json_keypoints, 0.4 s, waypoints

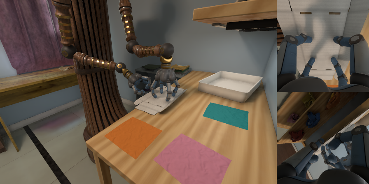R 505 20 809, 80 16 -58, 57 11 82, 22, tips 0 -7 182, 34 0 132, 0 35 132, -34 0 132. L 623 37 821, 0 0 -100, 67 74 0, 101, tips 0 60 179, 60 0 179, -1 -60 179, -59 0 179. Base. Camera 1010 -642 1178, -62 68 -40, 75 66 -4
{"right": {"points": [408.4, 1.1, 878.3, 492.8, 17.5, 792.1, 516.4, 22.2, 826.1], "thumb": [0.0, -6.6, 182.2], "index": [33.9, 0.1, 132.3], "middle": [-0.1, 34.7, 132.4], "ring": [-33.9, 0.2, 132.4]}, "left": {"points": [623.0, 37.5, 941.1, 662.7, 82.3, 820.9, 582.3, -7.4, 821.3], "thumb": [0.0, 60.1, 178.8], "index": [60.2, -0.3, 178.9], "middle": [-1.3, -60.0, 178.8], "ring": [-58.7, -0.3, 178.6]}, "base": [0.0, 0.0, 0.000]}

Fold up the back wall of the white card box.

{"right": {"points": [411.3, 1.6, 889.8, 499.5, 18.7, 808.9, 515.9, 22.0, 832.7], "thumb": [0.0, 4.2, 176.2], "index": [33.8, -0.1, 132.0], "middle": [0.0, 34.9, 132.2], "ring": [-34.1, -0.1, 132.2]}, "left": {"points": [621.9, 38.1, 932.1, 661.9, 83.3, 811.9, 580.9, -7.0, 812.2], "thumb": [0.0, 59.6, 179.1], "index": [58.2, 0.9, 179.8], "middle": [0.1, -60.9, 179.3], "ring": [-65.2, 0.3, 180.5]}, "base": [0.1, 0.0, 0.000]}
